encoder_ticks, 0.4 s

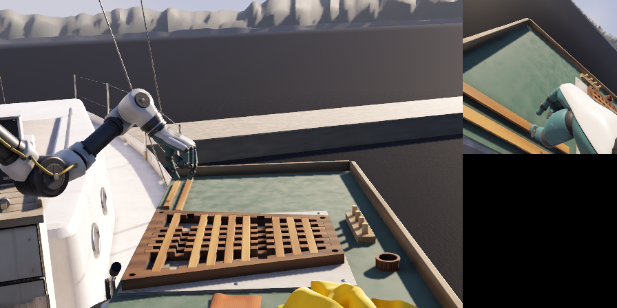R joints 36 6 80 -26 -92 51, 567 -366 62, 1 -1 -100, 50 -87 1, 9, tips 15 29 124, 15 64 125, 6 43 74, -10 40 66, -21 39 59. Torso joints 391. Base. Camera -643 -1306 448, 82 53 -21, 53 -84 -5
2453,2120,2954,1754,1000,2630,9,15,29,124,15,64,125,6,43,74,-10,40,66,-21,39,59,391,0,0,2048

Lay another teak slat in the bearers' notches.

2419,2111,2913,1743,1070,2663,9,15,29,124,15,65,125,6,43,74,-10,40,65,-21,39,59,391,0,0,2048
